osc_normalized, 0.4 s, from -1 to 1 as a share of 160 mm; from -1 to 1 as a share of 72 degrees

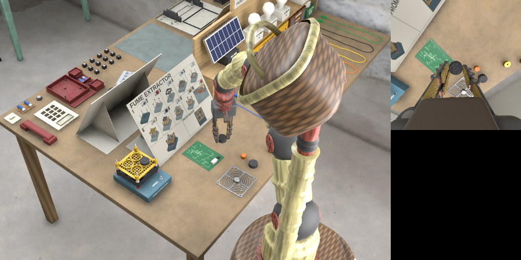R 553 -373 908, 0 0 -100, -67 -75 0, 36. Base. Camera -253 783 2323, 45 -55 -70, -77 -63 0

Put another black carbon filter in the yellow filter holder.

[0.231, 0.527, 0.120, 0.000, 0.000, 0.000, 0.62, 0.000, 0.000, 0.000]
